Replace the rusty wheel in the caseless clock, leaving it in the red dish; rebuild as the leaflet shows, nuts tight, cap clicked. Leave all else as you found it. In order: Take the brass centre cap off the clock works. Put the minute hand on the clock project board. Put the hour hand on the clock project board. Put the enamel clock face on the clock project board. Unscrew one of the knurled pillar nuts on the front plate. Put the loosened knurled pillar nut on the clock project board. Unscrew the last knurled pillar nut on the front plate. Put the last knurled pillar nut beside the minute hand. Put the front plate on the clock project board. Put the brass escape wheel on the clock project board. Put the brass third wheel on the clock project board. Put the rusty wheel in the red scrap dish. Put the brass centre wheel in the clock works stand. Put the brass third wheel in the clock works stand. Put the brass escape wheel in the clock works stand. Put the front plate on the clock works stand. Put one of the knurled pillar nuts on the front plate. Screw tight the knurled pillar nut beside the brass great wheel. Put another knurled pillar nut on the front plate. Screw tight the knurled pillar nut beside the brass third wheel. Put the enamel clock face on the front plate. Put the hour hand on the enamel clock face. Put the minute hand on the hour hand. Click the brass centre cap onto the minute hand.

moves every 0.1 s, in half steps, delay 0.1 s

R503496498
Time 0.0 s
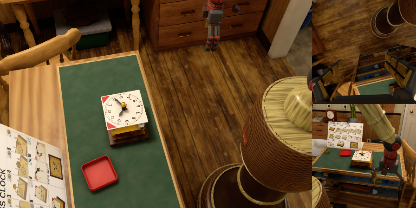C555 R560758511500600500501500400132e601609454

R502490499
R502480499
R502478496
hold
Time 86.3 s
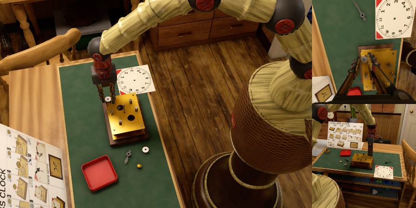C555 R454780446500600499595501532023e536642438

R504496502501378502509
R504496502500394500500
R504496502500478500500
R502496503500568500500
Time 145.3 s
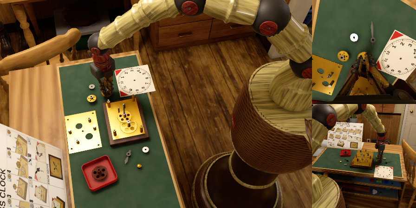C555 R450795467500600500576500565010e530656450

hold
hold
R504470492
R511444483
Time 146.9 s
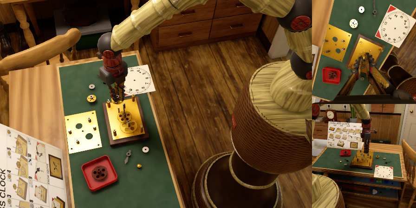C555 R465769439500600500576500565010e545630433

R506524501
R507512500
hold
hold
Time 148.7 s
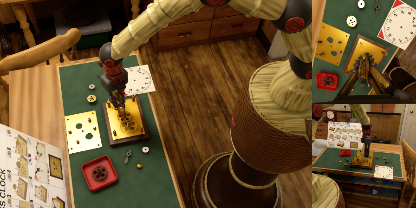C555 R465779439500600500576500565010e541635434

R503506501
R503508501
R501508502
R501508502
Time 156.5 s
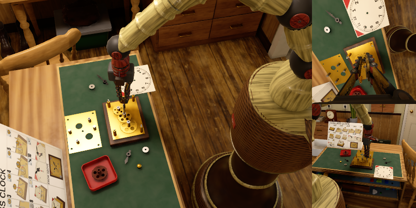C555 R471776445499600499600501493012e546630437

hold
hold
hold
hold
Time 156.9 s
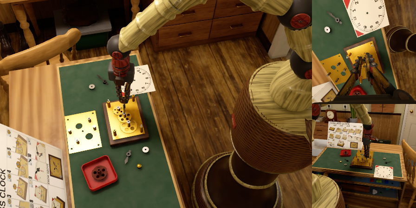C555 R471775445499600500600501493012e546630437

R501496502
hold
R501498502
hold
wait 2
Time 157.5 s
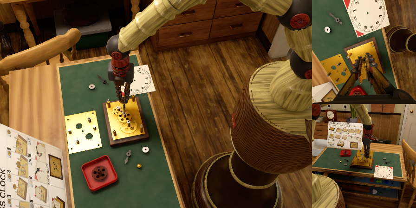C555 R470776445499600500600501493012e545631437

hold
R506496501
hold
R504498502
R503502501
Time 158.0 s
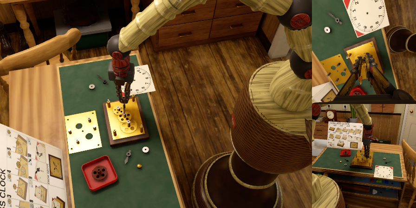C555 R471776445499600500600501493012e546630437

R503506501
R503506501
R501506502
R503508501
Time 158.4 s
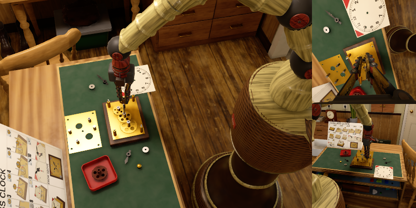C555 R471777446499600500600501493012e545631437

R502508499
R502508499
R503508501
R503508501
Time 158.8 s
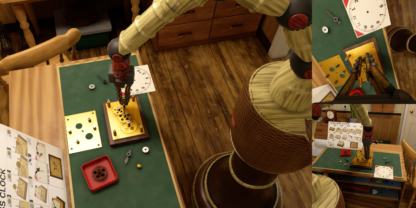C555 R471779446499600500600501493012e544633437

R503506501
R502506499
R502506499
R502508499
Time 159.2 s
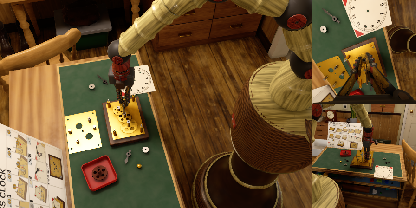C555 R471782446499600500600501493012e543634437

R502508499
R502508499
R502508499
R502508499
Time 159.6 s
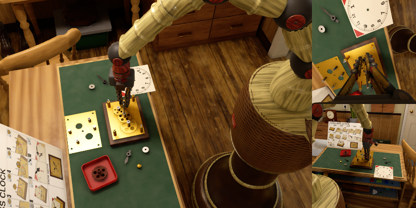C555 R471784446499600500600501493012e542636437

R502508499
R502504499
R502496499
hold
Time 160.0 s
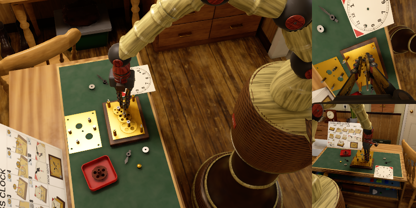C555 R471785446499600500600501493012e541637438

hold
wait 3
R502498499
R502502499
R502504499
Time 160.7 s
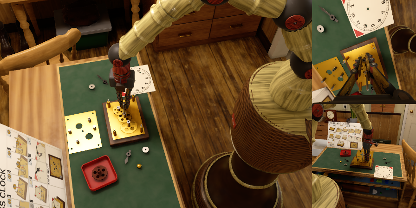C555 R471785446499600500600501493012e542636437

hold
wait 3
R503502501
hold
R504500499
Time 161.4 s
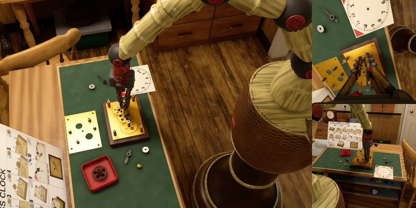C555 R471785446499600500600501493012e541637438

hold
hold
R503498501
R504500502
R506500501
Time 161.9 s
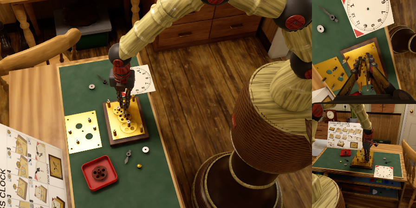C555 R471785446499600500600501493012e542636438

R506500498
R503500498
hold
hold
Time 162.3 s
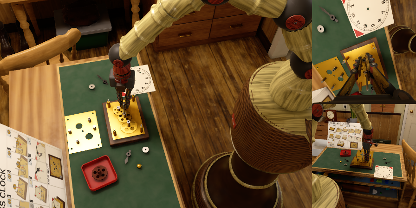C555 R471785446499600500600501493012e542636437

R502500499
R500502500
hold
R501500502
hold
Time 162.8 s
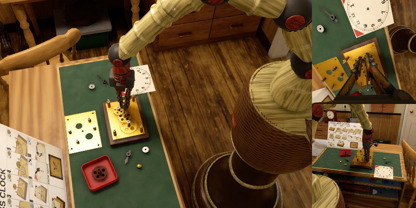C555 R471785446499600500600501493012e541637438

R502500503
hold
R505500504
R507500503
R507500500
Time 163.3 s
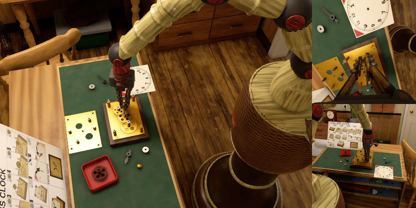C555 R471785446499600499600501493012e542636438

R509500499
hold
R507500496
R507500496
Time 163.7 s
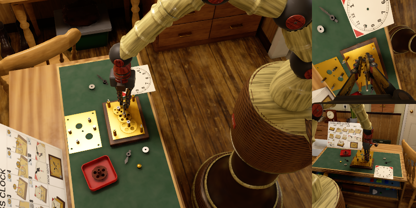C555 R471785446498600500600501493012e542636438

R506502494
hold
R503502493
R502502492
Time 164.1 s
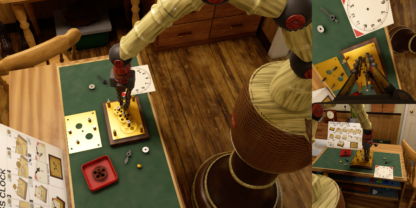C555 R471785446499600500600501493011e542636437

hold
R501502494
R502500496
R502500499
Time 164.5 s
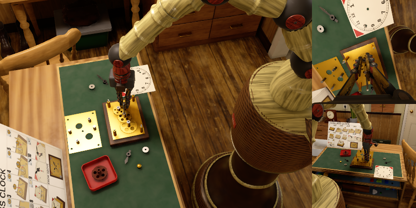C555 R471785446499600500600501493011e542636437

R503500501
R504500502
R504500502
R505500504
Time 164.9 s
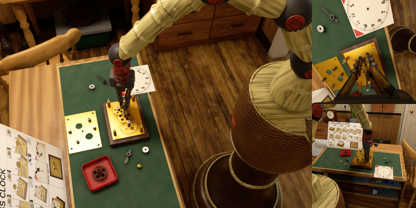C555 R471785446499600499600501493011e542636438

hold
hold
hold
R503500501
R502502503
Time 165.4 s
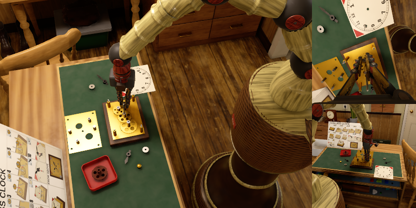C555 R471785446499600499600501493011e542636438

R501500504
hold
R502500506
R501500509
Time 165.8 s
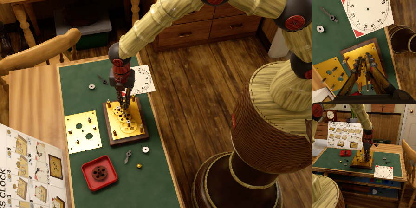C555 R471785446499600499600500493011e541637438

R499500510
R501500512
R502500506500500500500
R502500503498500501500
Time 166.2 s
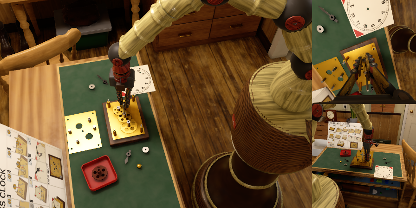C555 R471785446500600499600500493011e541637438

hold
R502498503498500501500
hold
hold
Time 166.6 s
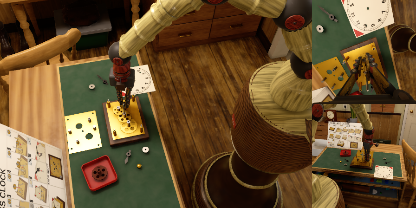C555 R471785446499600498600501493011e542637439

R504496502
R504494499
R504492499
R504494499
R503500498
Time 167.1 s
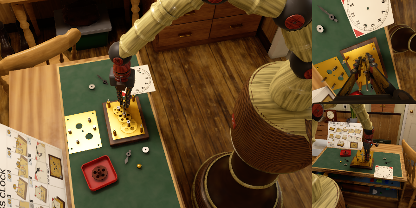C555 R471785446499600498600501493011e542636439

hold
R503502501
R503502501
hold
